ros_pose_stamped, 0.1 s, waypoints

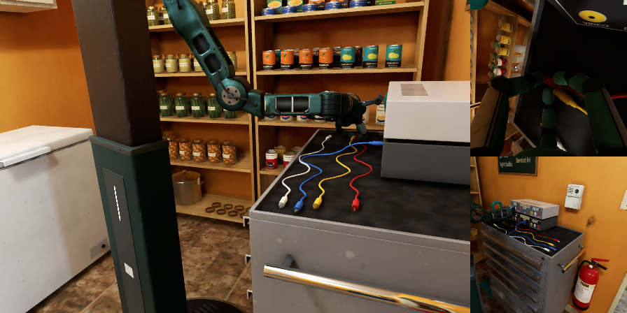R 510 -333 979, 66 5 -75, -75 -6 -66, 17, tips 0 -17 152, 14 8 152, -14 8 152. Base. Camera -536 -844 1272, 66 69 -30, 71 -70 -5
pose: {position: {x: 0.5099, y: -0.3332, z: 0.9790}, orientation: {x: -0.685, y: 0.637, z: -0.242, w: 0.258}}
gripper: {position: 0.0168}
thumb: {thumb_x: 0.0000, thumb_y: -0.0168, thumb_z: 0.1522}
index: {index_x: 0.0145, index_y: 0.0083, index_z: 0.1522}
middle: {middle_x: -0.0143, middle_y: 0.0083, middle_z: 0.1522}
base: {forward: 0.0000, left: 0.0000, turn_left: 0.000}

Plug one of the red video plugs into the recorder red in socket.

pose: {position: {x: 0.5099, y: -0.3332, z: 0.9710}, orientation: {x: -0.685, y: 0.639, z: -0.239, w: 0.256}}
gripper: {position: 0.0000}
thumb: {thumb_x: 0.0000, thumb_y: -0.0095, thumb_z: 0.1476}
index: {index_x: 0.0049, index_y: 0.0023, index_z: 0.1456}
middle: {middle_x: -0.0042, middle_y: 0.0022, middle_z: 0.1457}
base: {forward: 0.0001, left: 0.0000, turn_left: -0.001}
